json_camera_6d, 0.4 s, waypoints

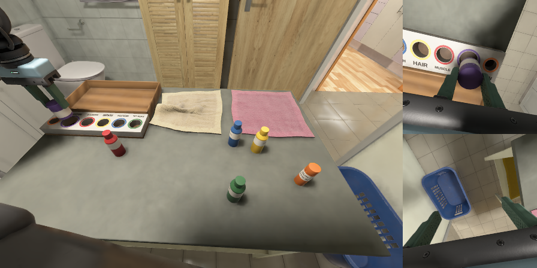R 558 39 177, 0 66 75, -98 -15 13, 110. L -429 -90 447, 1 66 75, -100 -4 4, 40. Base. Head 11 49. Camera 375, 0 -66 -75
{"right": {"position": [0.558, 0.039, 0.177], "rotation": [-0.198, 0.738, -0.645, -0.980, -0.149, 0.130], "gripper": 0.110}, "left": {"position": [-0.429, -0.090, 0.447], "rotation": [-0.054, 0.749, -0.660, -0.999, -0.036, 0.041], "gripper": 0.040}, "base": [0.000, 0.000, 0.000], "head": [0.199, 0.852]}

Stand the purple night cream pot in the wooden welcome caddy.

{"right": {"position": [0.558, 0.040, 0.177], "rotation": [-0.198, 0.738, -0.645, -0.980, -0.149, 0.130], "gripper": 0.110}, "left": {"position": [-0.425, -0.083, 0.446], "rotation": [-0.060, 0.745, -0.665, -0.998, -0.043, 0.042], "gripper": 0.032}, "base": [0.000, 0.000, 0.000], "head": [0.197, 0.852]}
